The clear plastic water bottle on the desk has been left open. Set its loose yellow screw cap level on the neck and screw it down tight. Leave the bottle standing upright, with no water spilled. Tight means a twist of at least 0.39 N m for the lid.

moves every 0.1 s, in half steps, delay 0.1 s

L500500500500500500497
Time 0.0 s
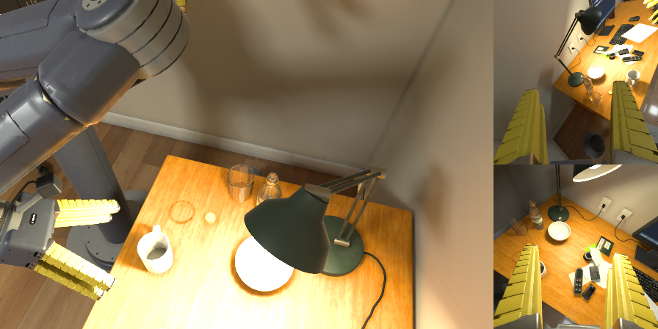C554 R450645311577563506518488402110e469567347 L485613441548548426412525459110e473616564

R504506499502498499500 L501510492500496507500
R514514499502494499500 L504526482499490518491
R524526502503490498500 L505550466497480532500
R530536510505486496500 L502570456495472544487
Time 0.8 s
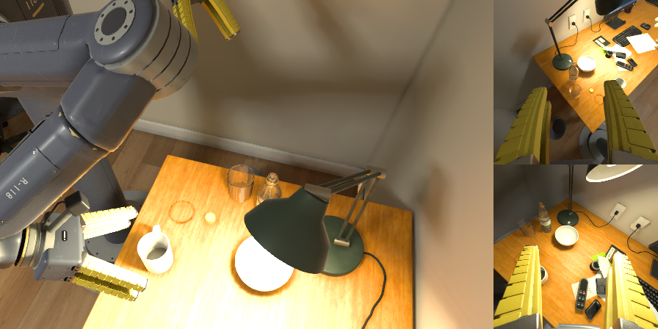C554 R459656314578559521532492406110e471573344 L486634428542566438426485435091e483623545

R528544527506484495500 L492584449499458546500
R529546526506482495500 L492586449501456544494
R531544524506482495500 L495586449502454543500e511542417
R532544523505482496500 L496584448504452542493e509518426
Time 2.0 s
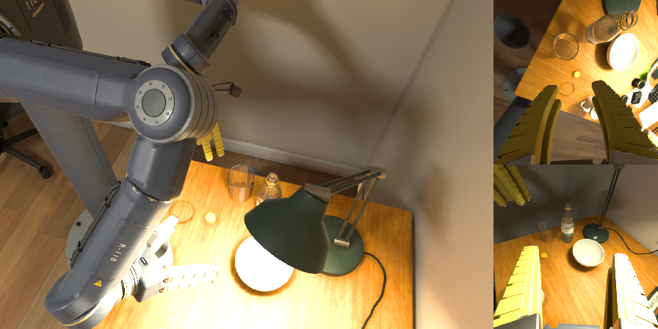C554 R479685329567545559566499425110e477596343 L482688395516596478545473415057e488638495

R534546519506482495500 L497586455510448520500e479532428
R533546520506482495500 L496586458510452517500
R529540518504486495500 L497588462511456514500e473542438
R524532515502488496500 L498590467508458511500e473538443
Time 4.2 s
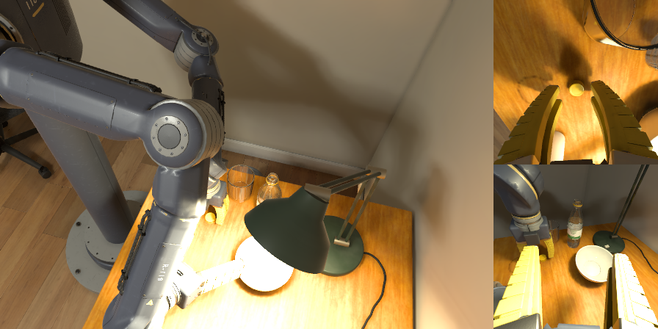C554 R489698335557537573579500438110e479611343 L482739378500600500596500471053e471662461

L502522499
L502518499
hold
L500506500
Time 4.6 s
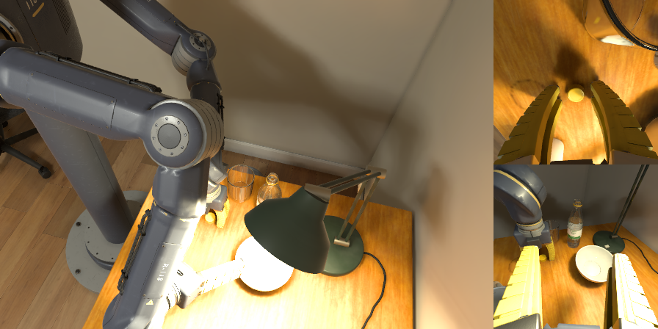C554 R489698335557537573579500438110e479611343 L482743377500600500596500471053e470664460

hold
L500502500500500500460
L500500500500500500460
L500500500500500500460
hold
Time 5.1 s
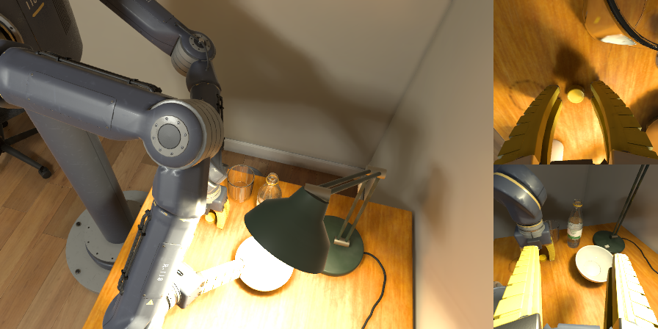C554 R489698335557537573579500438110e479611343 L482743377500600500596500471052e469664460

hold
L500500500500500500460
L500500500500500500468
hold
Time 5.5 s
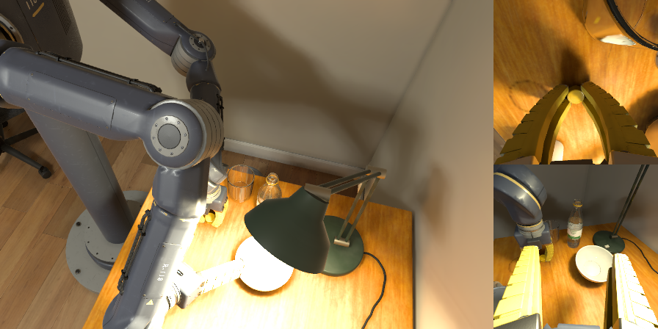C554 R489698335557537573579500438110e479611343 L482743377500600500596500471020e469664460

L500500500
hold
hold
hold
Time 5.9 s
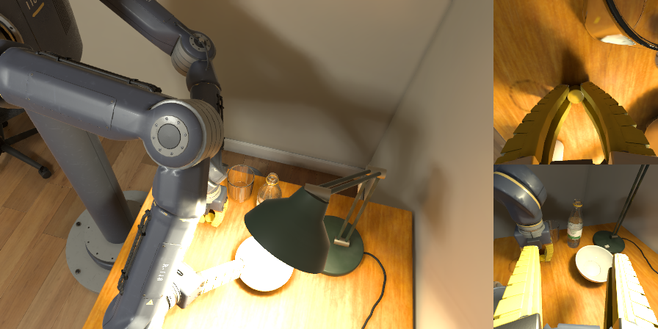C554 R489698335557537573579500438110e479611343 L482743377500600500596500470018e470664460

L500480500500494500500
L500454500500486500500
L503424500500480500500
L503406500500474500500
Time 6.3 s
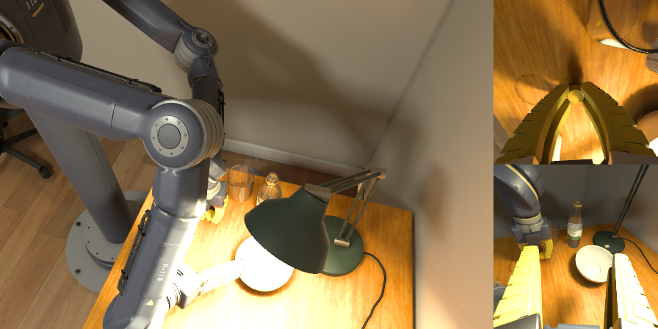C554 R489698335557537573579500438110e479611343 L482734378500600500598500479017e473660462

L504398499500470500500
L510404500501470502500
L516410501501468502500
L521412502501466502500
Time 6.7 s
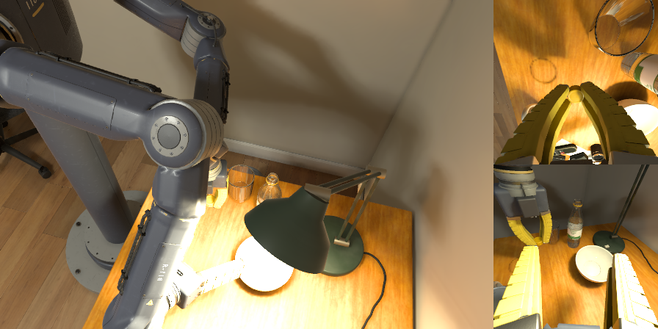C554 R489698335557537573579500438110e479611343 L484714378501600500600499501017e478649464

L526416501501466502500
L533422500501466502500
L536430501500464500500
L541434502500464500500
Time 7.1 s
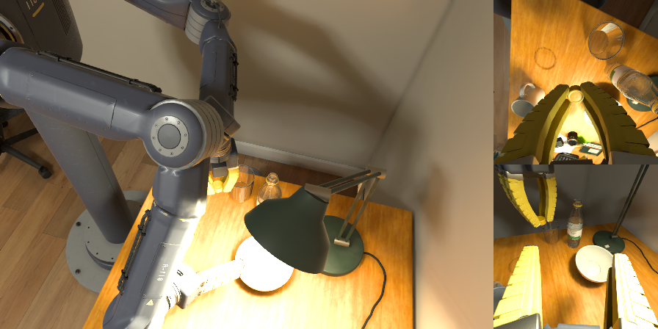C554 R489698335557537573579500438110e479611343 L490697378500600500596500527017e481640463

L548442501500464500500
R502500503 L556452501500464500500
R509506516502502499500 L562462503500464500500
R520512533505506496494e507510520 L568470504500464500500
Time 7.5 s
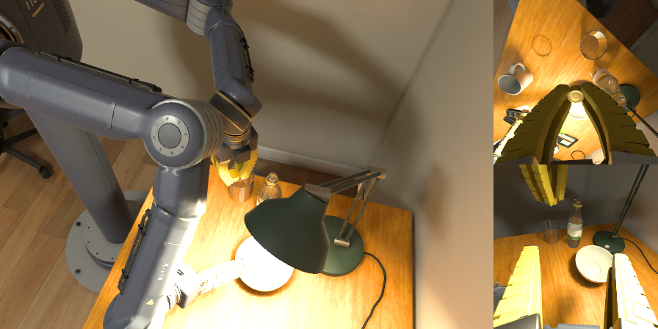C554 R490698336557537573579500438110e479611344 L500687378499600500588501548017e482634462

R534520552506510495500e512518533 L577480503500464497500
R542526566507512492489e517526550 L581490502500464497500
R546530575508512491500 L572496503500470497500
R546530575510512490495 L555500504499478498500
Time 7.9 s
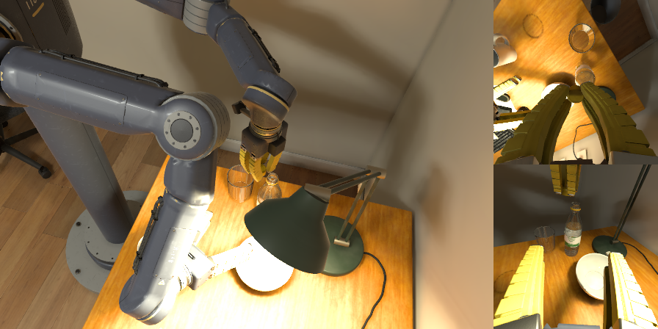C554 R498704350565530570574500432099e483617354 L518684379499600500570501571017e480628456

R546528575510512490500 L533500500499488498500
R544526572508514491500e513550588 L517500500500494497500
R537524562508512494500e510550590 L506500501500498497500
R527518547506508495500e505540571 L501500502
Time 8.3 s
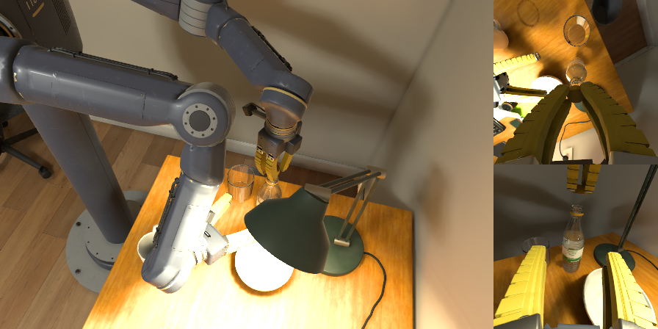C554 R507709364572521566567500426095e486627371 L522683379500600500566500575017e478627453

R516510525
R507506512500504497497
hold
R501500502
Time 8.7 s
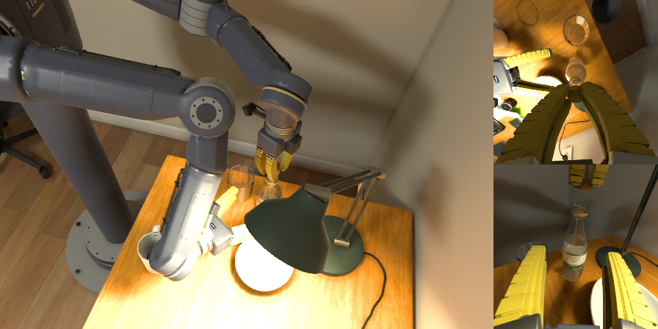C554 R510711368574519564566500424095e486630376 L522683379500600500566500575017e479627453

hold
hold
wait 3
R514504512
R529508526
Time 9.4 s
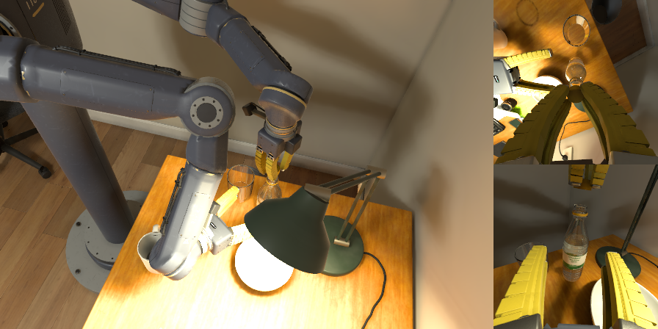C554 R511711369574519564565500424093e486630378 L522684379500600500566500575017e479627453

R544512539
R551514545
R549514546500500500500
R542512539
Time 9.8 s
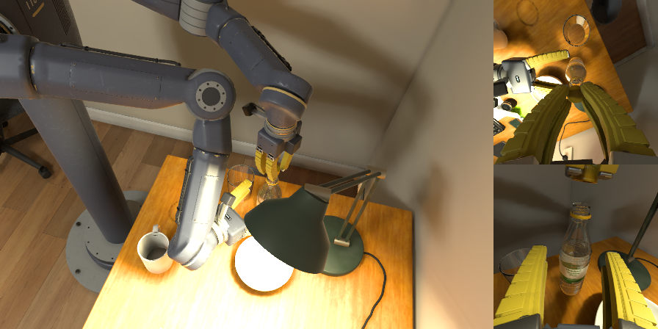C554 R519713376574519565566500425093e485636392 L522684379500600500566500575017e479627453

R528508524
R514504512
R504502505
R501500502
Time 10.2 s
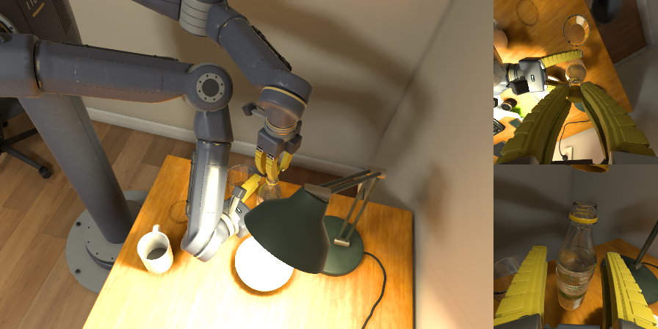C554 R524715381574519565566500425093e482641402 L522683379500600500566500575017e479627453

hold
R500500500500500500460
R500500500500500500460
R500500500500500500460
hold
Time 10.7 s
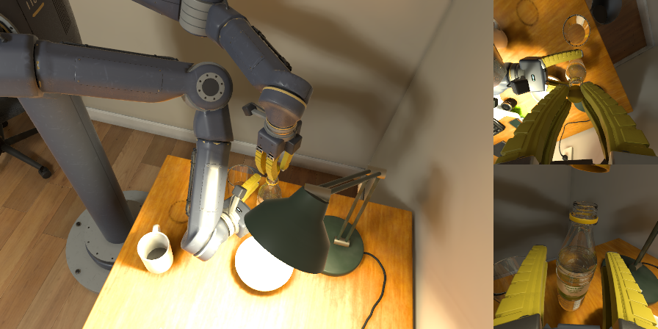C554 R525715381574519565566500425090e482641402 L522684379500600500566500575017e479627453

R500500500500500500460
R500500500500500500469
hold
hold
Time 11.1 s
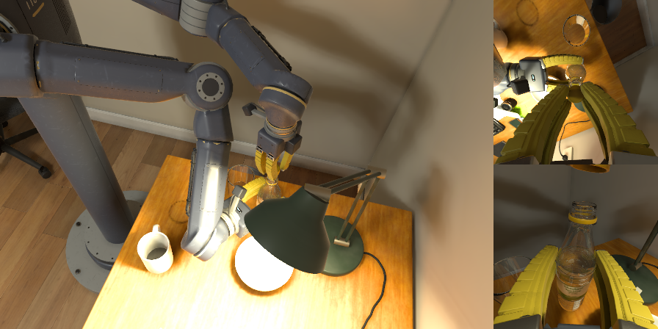C554 R525715381574519565566500425059e482641402 L522684379500600500566500575017e479627453

hold
hold
hold
L502510499
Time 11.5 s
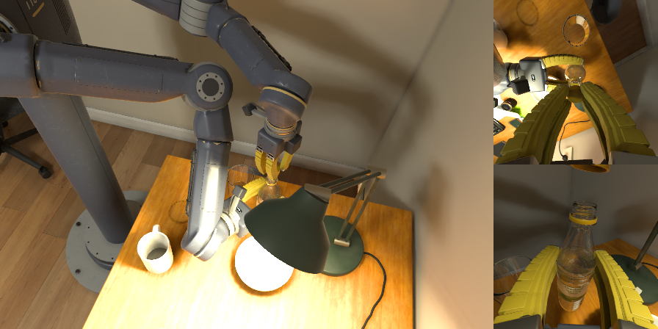C554 R525715381574519565566500425057e482641402 L522684379500600500566500575017e479627453

L500518497
L499524498
L500524500
L500524500
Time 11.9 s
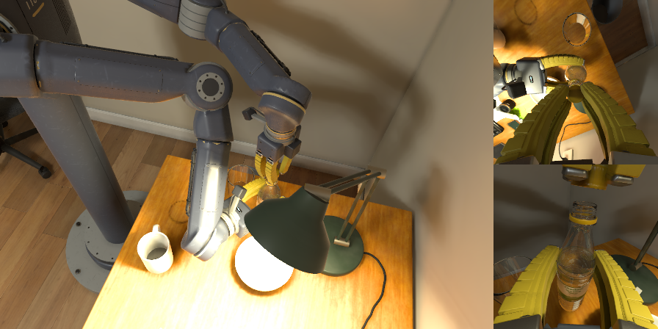C554 R525715381574519565566500425057e482641402 L522688379500600500566500575017e478630453

L500522500
L500518500
L500514500
hold
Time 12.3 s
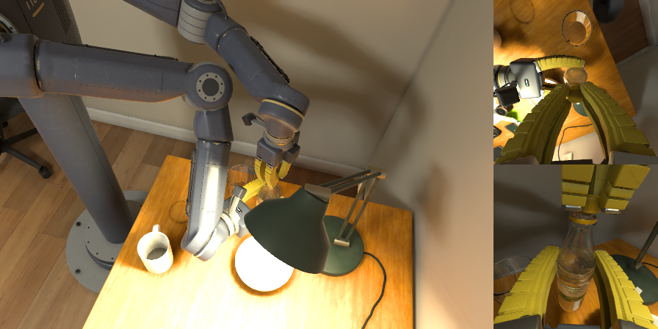C554 R525715381574519565566500425057e482641402 L522691379500600500566500575017e477632452

hold
hold
L500504500500528500500
L500504500500560500500
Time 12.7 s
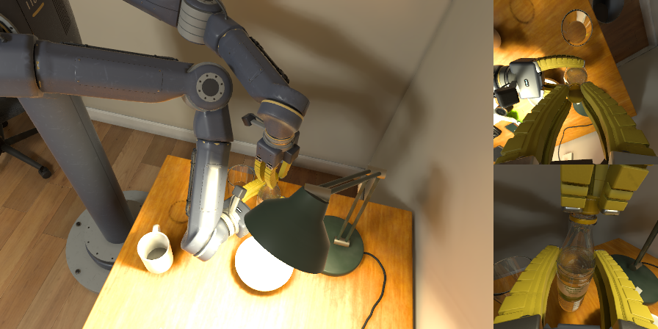C554 R525715381574519565566500425057e482641402 L522692379500600500567500574017e477632453

L500506500500588500500
L500506500500606500500
L500506500500614500500e499494496
L502504499500614500500e499494496
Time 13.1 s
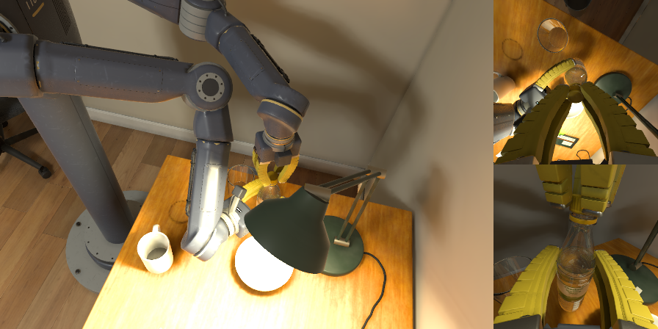C554 R525715381574519565566500425057e482641402 L522692379500600500599500517017e478630453

L500506500500614500500e500492497
L500506500500616500500e502490499
L500504500500616500500e502490499
L500504500500614500500
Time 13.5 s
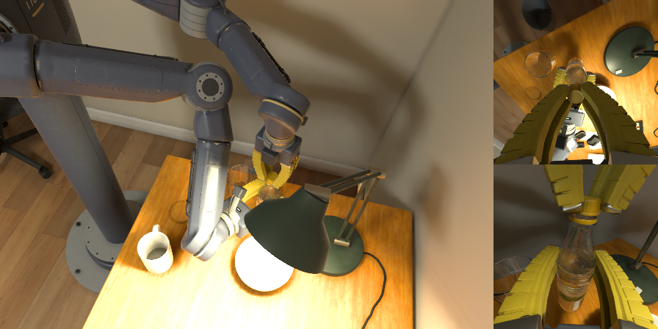C554 R525715381574519565566500425057e482641402 L522692379500600500572500431017e478627453

L500504500500614500500
L500504500499616498500
L502504499499616498500
L502504499500614500500
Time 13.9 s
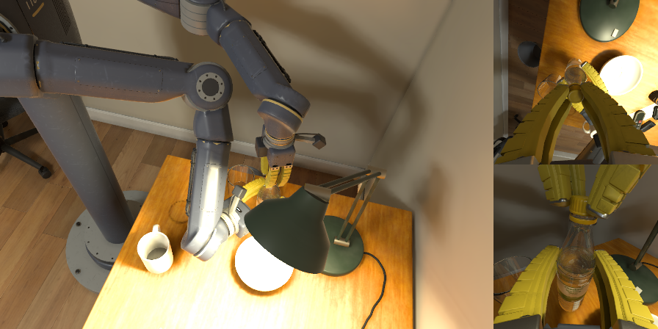C554 R525715381574519565566500425057e482641402 L522692379500600500498500400017e479624453

L502504499502614499500
L500504500499616498500
L500504500499616498500
L500504500500616500500
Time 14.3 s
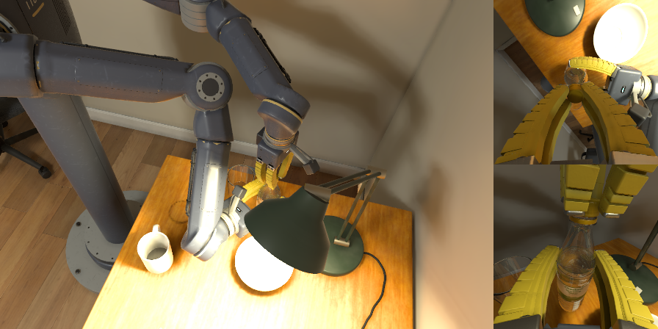C554 R525715381574519565566500425057e482641402 L522692379500600500425500434017e479622453

L502504499500616500500
L502504499500614500500e499502498
L500504500500614500500
L500504500500612500500
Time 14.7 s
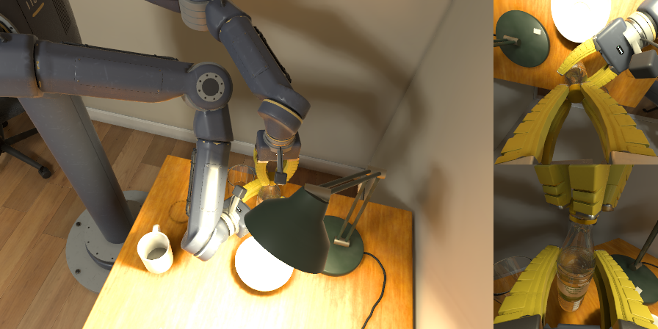C554 R525715381574519565566500425057e482641402 L522692379500600500401500511017e478621452

L500504500500598500500
L502504499500580500500
L502504499500560500500
L500504500500542500500
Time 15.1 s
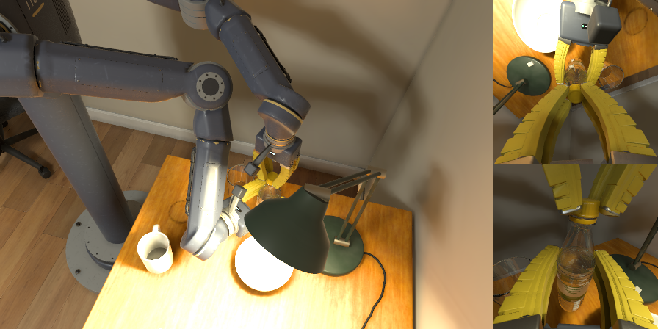C554 R525715381575519563565500424057e482641403 L523692379500600500422500563017e478620451

L500504500500524500500
hold
hold
L500504500500522500500
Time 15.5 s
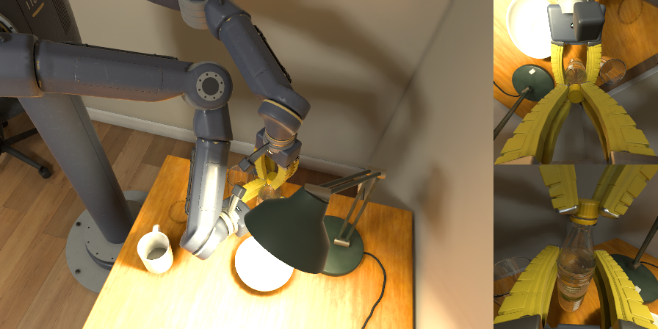C554 R525715381575519563564500423057e482641403 L523692379500600500428500569017e478620451

L499504498500538500500
L499504498500530500500
hold
L499504498498508501500
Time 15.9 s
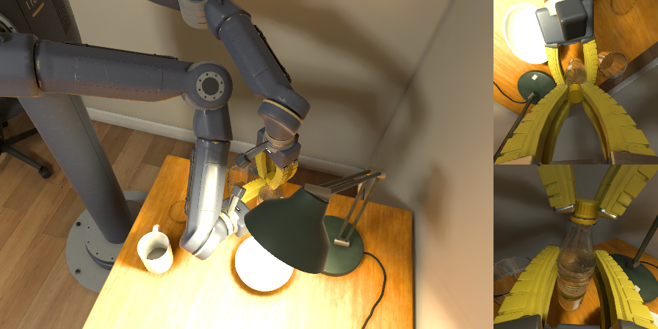C554 R525715381575519563564500423057e482641403 L523692379500600500439500579017e478619451

hold
L499504498500506500500
R500500503500496500535 L499504498500506500536
hold
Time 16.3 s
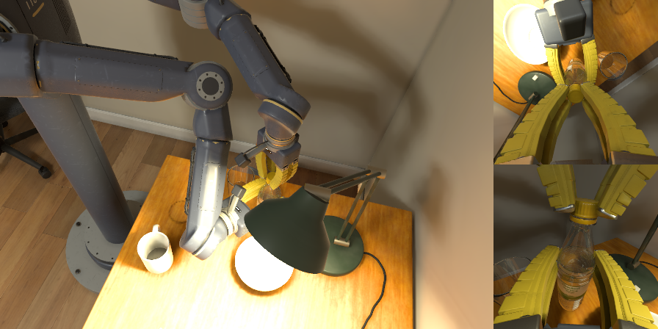C554 R525715381575519563564500423057e482641403 L523692379500600500440500580017e478619451

hold
L497504500500504500500
hold
L501500502
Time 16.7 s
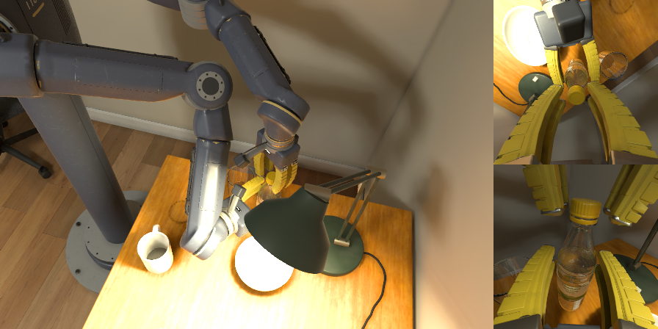C554 R525715381575519564565500424084e482641403 L522693379500600500441500581051e478620452

hold
hold
L500496500
L500482500494500502500
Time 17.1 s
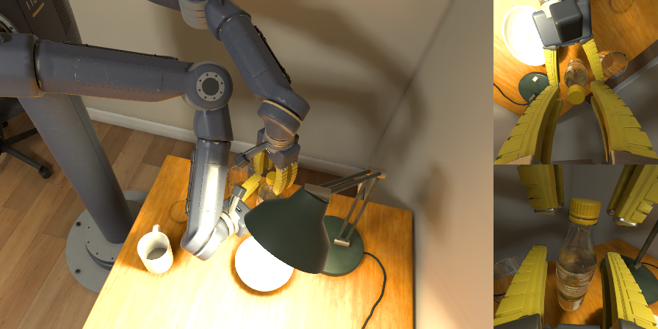C554 R525715381574519564565500424093e482641402 L522693379500600500441500581051e478619452

R498500497 L500466500487500502500
R487498490 L502456509476500505500
R476494478 L505454516470500507500
R462488466498500501500 L508460527466500508500
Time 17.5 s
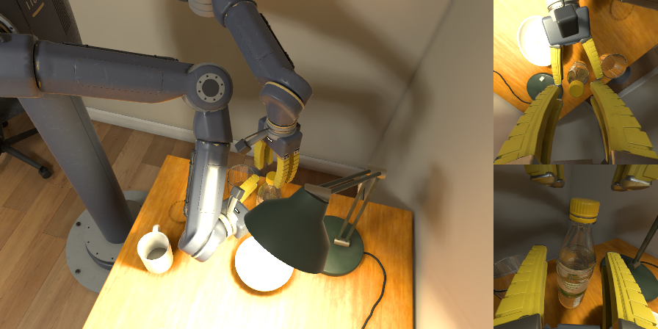C554 R523714379574519564565500424093e483641401 L523686380498599488441508581051e482617459

R453484457496498505500 L507470532463500508500
R451480457493498510500 L506476535462500509500
R453478460490498513500e510454460 L508478537463500510500
R458474464485498516500e508450481 L509478536463500510500
